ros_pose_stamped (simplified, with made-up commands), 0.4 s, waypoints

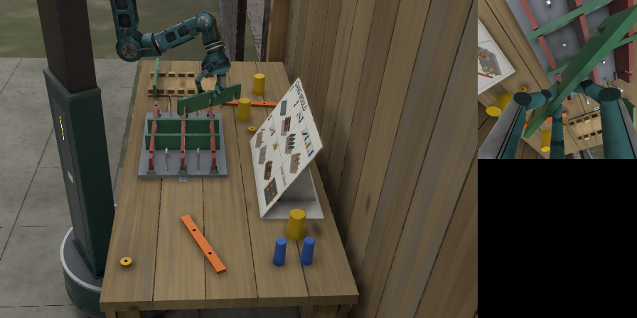R 307 -201 180, -1 8 -100, -9 99 8, 28, tips 0 -10 152, 29 17 152, -20 12 152. Base. Camera -591 -1558 1054, 49 65 -58, 82 -58 5
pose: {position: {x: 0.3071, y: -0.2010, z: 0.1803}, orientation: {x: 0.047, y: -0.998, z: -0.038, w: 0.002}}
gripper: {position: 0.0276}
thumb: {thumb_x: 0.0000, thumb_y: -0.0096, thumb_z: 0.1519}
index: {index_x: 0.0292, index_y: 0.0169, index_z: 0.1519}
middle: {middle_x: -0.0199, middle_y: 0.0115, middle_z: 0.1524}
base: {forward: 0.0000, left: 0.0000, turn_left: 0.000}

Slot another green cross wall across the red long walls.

pose: {position: {x: 0.1915, y: -0.2897, z: 0.1754}, orientation: {x: -0.126, y: -0.992, z: -0.032, w: -0.003}}
gripper: {position: 0.0127}
thumb: {thumb_x: 0.0000, thumb_y: 0.0068, thumb_z: 0.1427}
index: {index_x: 0.0224, index_y: 0.0132, index_z: 0.1496}
middle: {middle_x: -0.0116, middle_y: 0.0066, middle_z: 0.1487}
